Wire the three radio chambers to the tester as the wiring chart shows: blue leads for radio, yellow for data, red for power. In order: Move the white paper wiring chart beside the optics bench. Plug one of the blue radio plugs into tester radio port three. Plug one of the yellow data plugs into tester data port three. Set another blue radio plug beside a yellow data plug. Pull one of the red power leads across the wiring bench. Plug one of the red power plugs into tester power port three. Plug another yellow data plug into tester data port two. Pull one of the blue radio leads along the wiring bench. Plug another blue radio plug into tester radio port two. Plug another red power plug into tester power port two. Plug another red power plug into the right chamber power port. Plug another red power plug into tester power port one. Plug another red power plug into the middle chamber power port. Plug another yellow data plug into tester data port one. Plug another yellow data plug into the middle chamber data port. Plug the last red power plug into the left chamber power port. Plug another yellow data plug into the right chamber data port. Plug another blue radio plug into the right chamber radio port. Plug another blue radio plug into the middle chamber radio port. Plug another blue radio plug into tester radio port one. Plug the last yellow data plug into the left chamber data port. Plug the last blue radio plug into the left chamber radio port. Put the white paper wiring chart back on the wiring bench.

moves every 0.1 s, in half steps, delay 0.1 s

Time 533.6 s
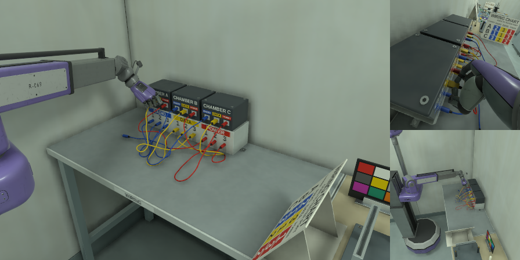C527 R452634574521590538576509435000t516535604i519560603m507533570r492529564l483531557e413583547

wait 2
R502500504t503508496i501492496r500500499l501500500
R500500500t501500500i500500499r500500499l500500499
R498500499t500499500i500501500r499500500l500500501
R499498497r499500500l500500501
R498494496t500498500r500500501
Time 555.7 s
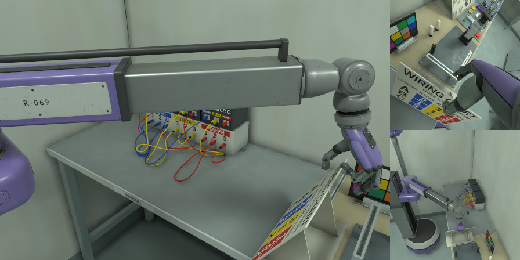C527 R577604395470593523573538444062t515511622i524590623m507584623r491531578l482532570e544548396

Rt500504500i500489500m500494500
Rt500505500i500490500m500494500
Rt500505500i500492500
Rt500506500i500498500
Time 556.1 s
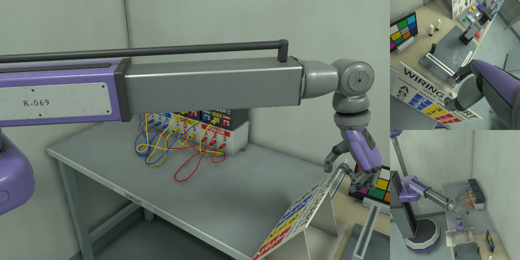C527 R577604396470593523573538444042t515518622i524575623m507574623r491531578l482532570e544548396

Rt499500500i500497500
Rt499500500
R496504500t500503500i500496500m500498500
R482526506t500506500i500497500m500497500
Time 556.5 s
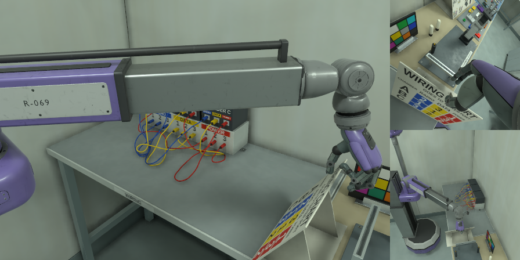C527 R577604396470593523573538444038t515519622i524573623m507573623r491531578l482532570e544548396

R468550513t501508498i500494499m500495498r500500499l501500500
R463558517t500502500i500496500m500498500r500500499
R471550517t500503500i500495500m500496500r500500499
R481534512t499503500i500496500m500496500r499500500
